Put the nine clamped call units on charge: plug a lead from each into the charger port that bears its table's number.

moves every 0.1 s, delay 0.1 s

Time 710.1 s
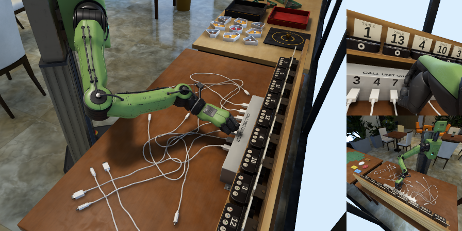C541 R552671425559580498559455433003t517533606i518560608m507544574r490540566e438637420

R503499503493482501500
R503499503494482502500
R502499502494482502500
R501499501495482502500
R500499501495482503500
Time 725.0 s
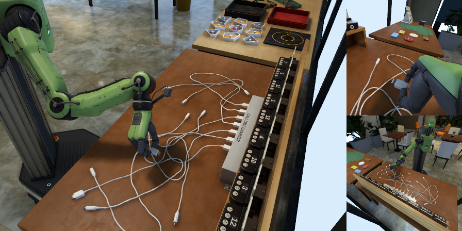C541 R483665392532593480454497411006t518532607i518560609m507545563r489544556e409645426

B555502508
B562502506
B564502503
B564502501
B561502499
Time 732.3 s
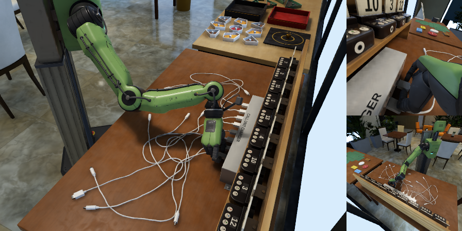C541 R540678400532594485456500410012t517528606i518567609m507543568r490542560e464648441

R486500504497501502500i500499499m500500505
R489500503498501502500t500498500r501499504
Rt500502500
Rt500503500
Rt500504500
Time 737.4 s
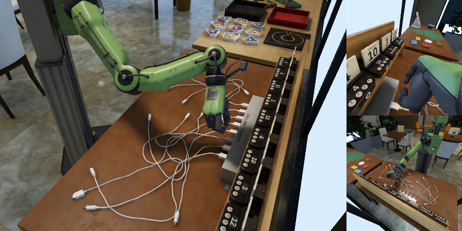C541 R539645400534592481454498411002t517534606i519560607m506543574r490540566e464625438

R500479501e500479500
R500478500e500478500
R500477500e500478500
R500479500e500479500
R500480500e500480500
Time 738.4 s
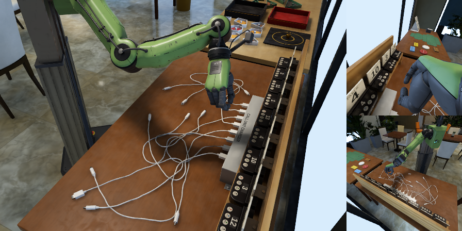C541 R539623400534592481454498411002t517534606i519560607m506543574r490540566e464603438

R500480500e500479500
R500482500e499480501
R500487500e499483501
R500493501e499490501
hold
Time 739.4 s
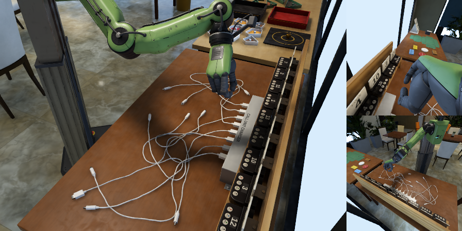C541 R539613400534592481454498411002t517534606i519560607m506543574r490540566e464591438

R500499500 B511500487
B524499472
R502501499 B537499456
B549498444
R502502499 B557497434
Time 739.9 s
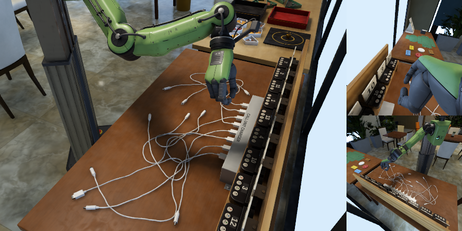C541 R537612389533592477447498415002t517534606i519560607m506543574r490540566e465591434

R501501499500501500500 B562496427
R499500499 B564496426
B563496428
B558496433
B550497442
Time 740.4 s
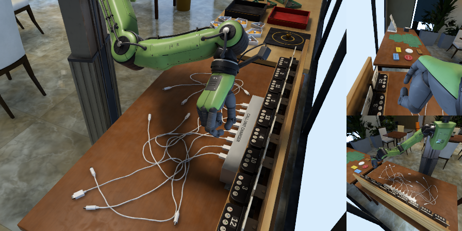C541 R528613358525592470426498433002t517534606i519560607m506543574r490540566e470591421

B540498455
R498498501 B528499469
R499498502 B514499484
R499498502500499500500 B504499491
R499498502 B500499484
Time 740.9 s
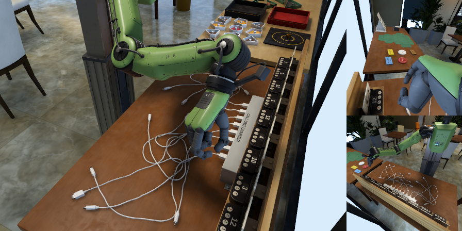C541 R521613345521592467418498443002t517534606i519560607m506543574r490540566e470591414

R498499501 B500499467
R499500499 B501499451
R499501498 B501499439
R499500499 B501499431
B501499427
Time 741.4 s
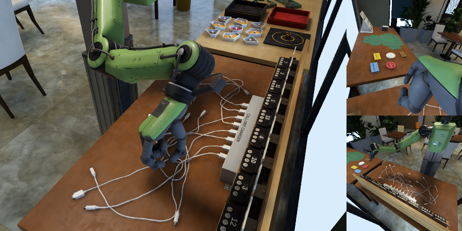C541 R496613337517592465412498453002t517534606i519560607m506543574r490540566e455591412

B501499427
B501499430
B501499437
B501499448
B500499462
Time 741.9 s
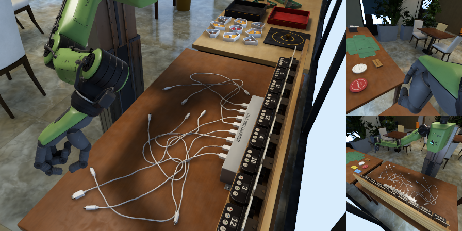C541 R442613332507592461402498479002t517534606i519560607m506543574r490540566e425591414

R501499501 B500499477
hold
R502500501
hold
hold
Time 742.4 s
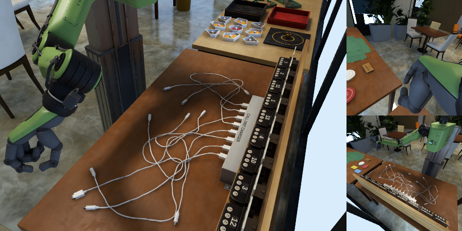C541 R431613333505592461401498484002t517534606i519560607m506543574r490540566e417591416

hold
R500513509502506498500 B500500500
R501526517503512497500
R502535523504516497500
R501536524504517497500
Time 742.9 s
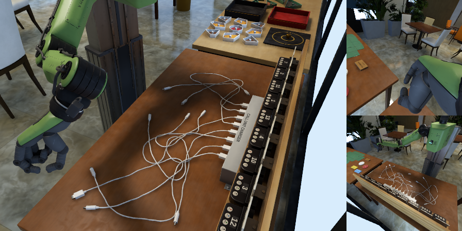C541 R431620337503593463400501495002t517534606i519560607m506543574r490540566e418593417

R502541525502516498500
R502544526500514499500
R501546528499513499500
R501545528499514499500
R501544528499516499500
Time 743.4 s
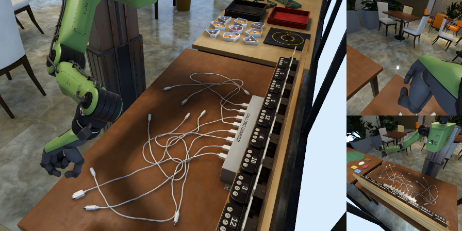C541 R432640349497593465402504520002t517534606i519560607m506543574r490540566e420603424

R502543527499518499500
R502540526500518499500
R502537524501518500500
R502533523502518501500
R502529520503516502500
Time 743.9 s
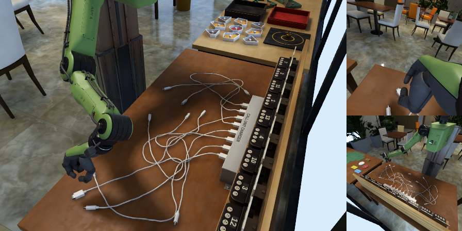C541 R432664365485593467415505552002t517534606i519560607m506543574r490540566e426611430

R501525513502510501500
R501520506501505500500
R501512503
R501504501
hold
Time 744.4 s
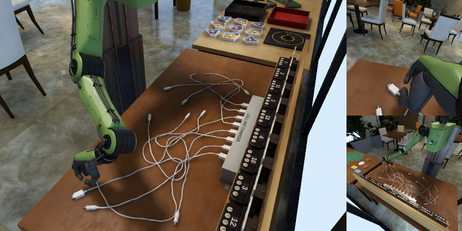C541 R432674370480594472423503563002t517534606i519560607m506543574r490540566e432613431

hold
R500500500500500500500
hold
R500500499
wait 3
R497505497501503500500t500493501i498507500
R493511495502507500500
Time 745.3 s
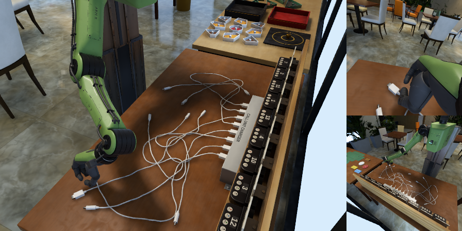C541 R432674370480594472423503563002t517534606i519560607m506543574r490540566e432613431

R493514494502508499500t500494501i499506500
R494514495501508498500t500498499
R496514496500507498500t500499499
R497515498499505497500
R499514500498502497500
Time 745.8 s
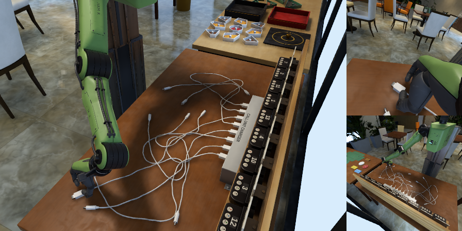C541 R429681367479595477432503573013t517527606i517567607m506543574r490540566e440605424

R500512500498500498500
R500507500
R500503500
hold
hold
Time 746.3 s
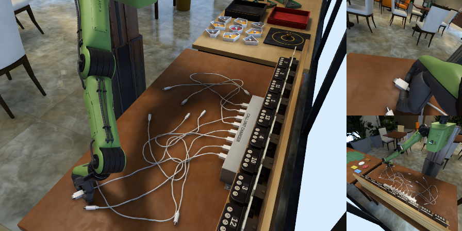C541 R429686367482595475433507574013t517527606i517567607m506543574r490540566e443603422

Rt500505500i500496500
hold
Ri500496500
Ri500496500
Ri500496500
Rt500500499i500498499
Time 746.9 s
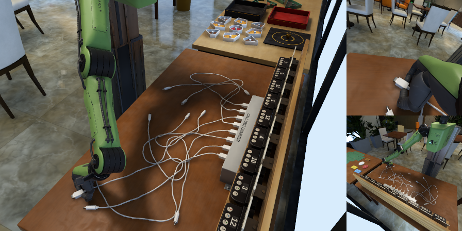C541 R429686367482595475433507574007t517531606i518564607m506543574r490540566e443603422

Rt501508496i501492496m500501498r500501498
Rt502515492i503486492m500500497r500500497
Ri503486492m500500497r500500497
Rt502512495i502488494m500500497r500500497
Rt501507498i500492497m500500497r500500497
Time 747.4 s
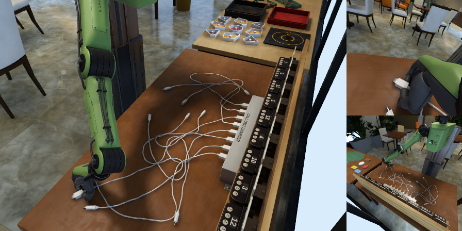C541 R429686367482595475433507574005t517532605i519562607m506543571r490540563e443603422

Rm500500497
Rt501507497m500500497r500501497
Rm500500497
hold
Rm500500497r500501498
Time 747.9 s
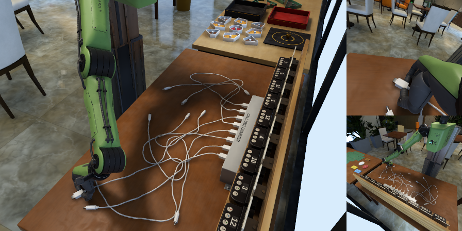C541 R429686367482595475433507574005t517532606i518562608m506543566r490541559e443603422

hold
R500496500501501501500
R500488499502502502500i502491496m500501499r500501499
R501481498503501502500
R500478499505497503500
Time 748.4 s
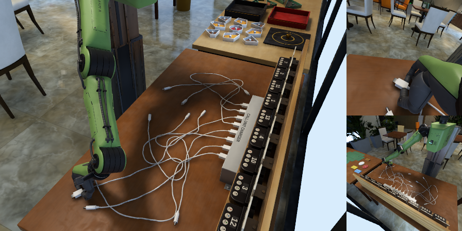C541 R429684367481595476434505575005t517532606i518561608m506544563r490542557e443603422

R499480502505491502500
R499485503505487501500t501508496i501491495m500501500
R499491504504484500500t502510495i502489494
R499493505502482500500t502509496i502490494r500500499
R498494505500482500500t501507497i501492496
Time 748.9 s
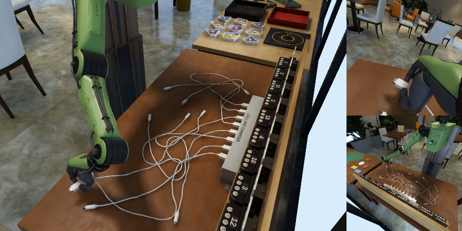C541 R429675367481596481424498565006t517532606i518561608m506545563r490543556e435608427

R498494504500481500500i500492495
R498495504499481499500
R498496504499481499500
R498497504499481500500
R498496504499481500500
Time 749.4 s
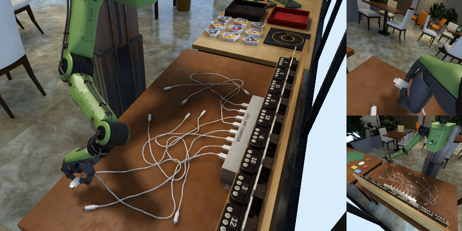C541 R428672370490596475405498533006t517532606i518561608m506545563r490543555e421615436

R499496504498482500500
R499497503498482500500
R499497502499481500500
R499496503499481501500
R499496503500481501500
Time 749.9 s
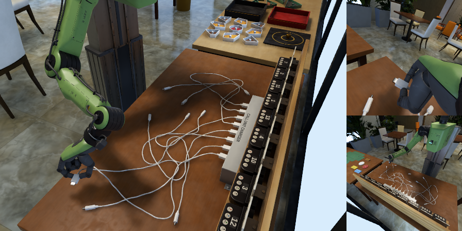C541 R427670371499596471400499499006t518532606i518561608m506545563r490543555e408615442

R499496503500481502500
R499496502500481502500
R499495502500482503500
R500495502501482503500
R501495502501482504500
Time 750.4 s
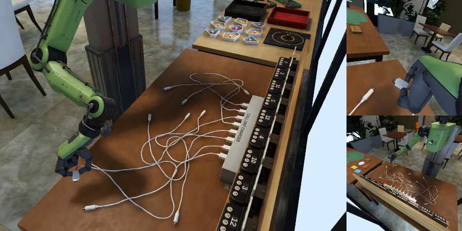C541 R427668373505596471406495465006t518532606i518561608m506545563r490543555e396612446

R501496502501485503500
hold
hold
R501500500500500500500
hold
